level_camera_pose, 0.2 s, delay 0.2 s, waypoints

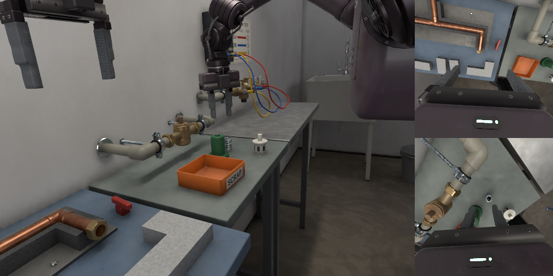R 30 157 781, 0 100 0, 94 0 33, 38. L -186 7 379, 0 100 0, 43 0 90, 110. Base. Camera 278, -2 28 96, 100 7 0
R508539445500600500594500533038 L454502345500600500543500590110 B500500500

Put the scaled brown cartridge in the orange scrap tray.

R487531438501600501594499534030 L453502345
